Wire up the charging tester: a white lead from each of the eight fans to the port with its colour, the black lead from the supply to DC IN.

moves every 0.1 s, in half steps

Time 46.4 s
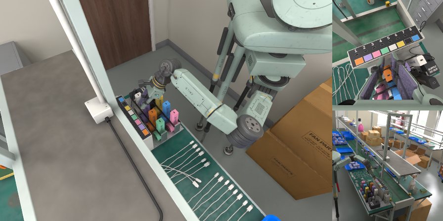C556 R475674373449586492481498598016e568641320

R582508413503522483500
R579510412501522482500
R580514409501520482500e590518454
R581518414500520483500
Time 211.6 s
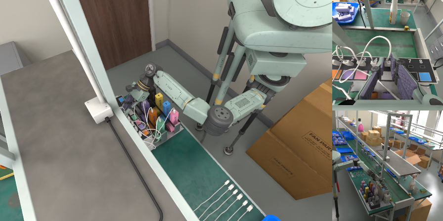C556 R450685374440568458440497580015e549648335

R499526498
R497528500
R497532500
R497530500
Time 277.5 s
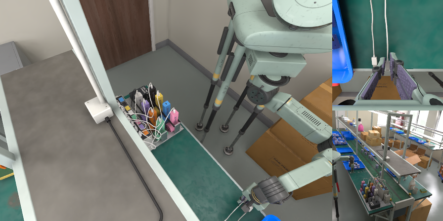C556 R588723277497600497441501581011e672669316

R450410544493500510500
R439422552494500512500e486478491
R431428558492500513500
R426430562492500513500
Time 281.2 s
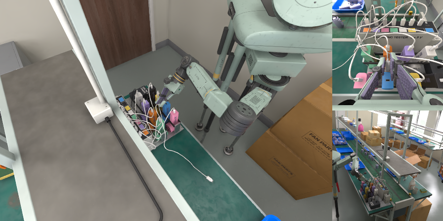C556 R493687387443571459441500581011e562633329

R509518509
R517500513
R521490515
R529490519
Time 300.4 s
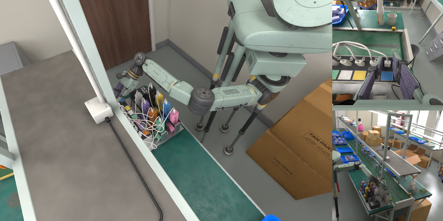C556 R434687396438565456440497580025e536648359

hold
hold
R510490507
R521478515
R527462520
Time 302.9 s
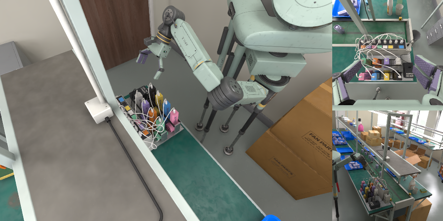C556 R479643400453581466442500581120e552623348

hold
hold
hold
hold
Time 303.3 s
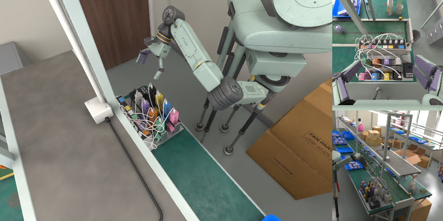C556 R479643400453581466442500581120e552623348

done
